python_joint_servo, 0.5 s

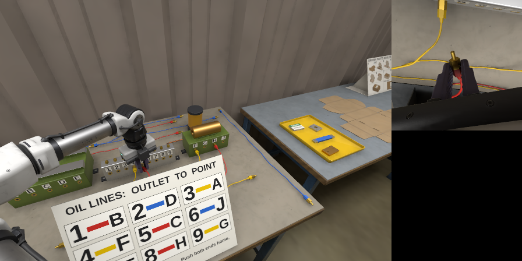R joints -51 104 95 106 -102 -81 -75, 731 -15 120, 1 1 -100, 36 -93 -1, 15. Torso joints 675. Base. Camera 250 -32 631, 74 -30 -61, -37 -93 0
arm.servo_j([-0.884, 1.821, 1.666, 1.843, -1.778, -1.418, -1.301])
arm.gripper.move(0.015)
torso.move(0.675)
base.move(0.000, 0.000, 0.000)

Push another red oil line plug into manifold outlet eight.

arm.servo_j([-0.662, 1.765, 1.695, 1.696, -1.741, -1.425, -1.035])
arm.gripper.move(0.000)
